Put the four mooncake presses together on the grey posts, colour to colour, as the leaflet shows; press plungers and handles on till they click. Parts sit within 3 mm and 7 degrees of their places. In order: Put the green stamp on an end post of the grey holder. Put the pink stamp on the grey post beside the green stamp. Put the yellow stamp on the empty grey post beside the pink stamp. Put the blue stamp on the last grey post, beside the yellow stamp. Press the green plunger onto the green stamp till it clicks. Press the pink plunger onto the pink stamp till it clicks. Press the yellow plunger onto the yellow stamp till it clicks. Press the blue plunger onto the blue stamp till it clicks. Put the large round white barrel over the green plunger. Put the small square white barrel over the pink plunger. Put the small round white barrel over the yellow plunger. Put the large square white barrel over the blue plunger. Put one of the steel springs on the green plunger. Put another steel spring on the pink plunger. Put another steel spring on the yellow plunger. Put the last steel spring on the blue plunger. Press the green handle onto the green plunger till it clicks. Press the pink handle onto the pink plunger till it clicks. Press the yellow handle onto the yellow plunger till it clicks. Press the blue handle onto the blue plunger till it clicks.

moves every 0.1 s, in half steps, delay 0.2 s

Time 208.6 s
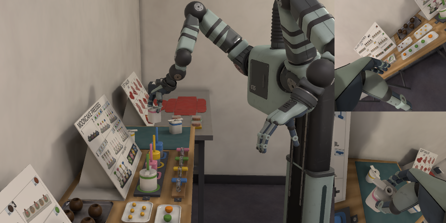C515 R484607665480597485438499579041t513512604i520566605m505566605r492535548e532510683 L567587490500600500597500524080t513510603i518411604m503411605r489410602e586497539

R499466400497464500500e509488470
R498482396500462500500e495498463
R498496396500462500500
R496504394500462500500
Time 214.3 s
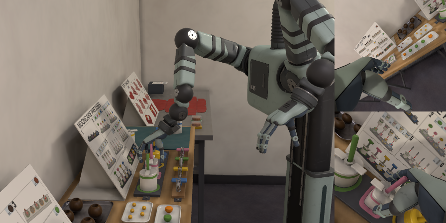C515 R483637599497597476400499510063t512501604i520577605m505577605r492534555e519535644 L567588490499600500597500524080t513510603i518411604m503411605r489410602e586497539

R506430567500516500500
R507440590500520500500
R508456605499524498500
R507470610499526498500
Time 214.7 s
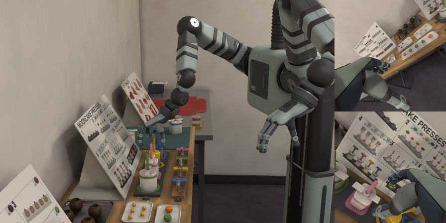C515 R483625611494597476402499519069t512498604i520580605m505580605r492534555e522523654 L567588490499600500597500524080t513510603i518411604m503411605r489410602e586497539

R507482613500528500500
R507488613502528499500
R506490614502528499500
R503494614500528500500
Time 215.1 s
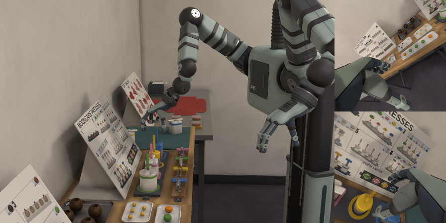C515 R484620634490597477407500538069t512498604i520580605m505580605r492534555e524517668 L567587490499600500597500524080t513510603i518411604m503411605r489410602e586497539

R496502615500528500500e505504576
R486510612500528500500e502514576
R471520607500526500500e499524565
R457528599500526500500e495532553
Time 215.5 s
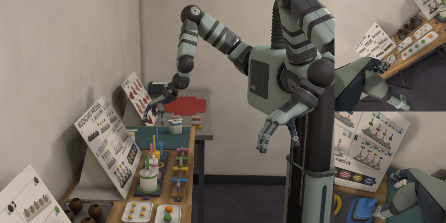C515 R482621660486597479418500558069t512498604i520580605m505580605r492534555e526518684 L567587490499600500597501524080t513510603i518411604m503411605r489410602e586497539

R441532589500526500500e488538539
R432532581501526502500e482542525
R426532571501526502500e476544512
R428532564500524500500
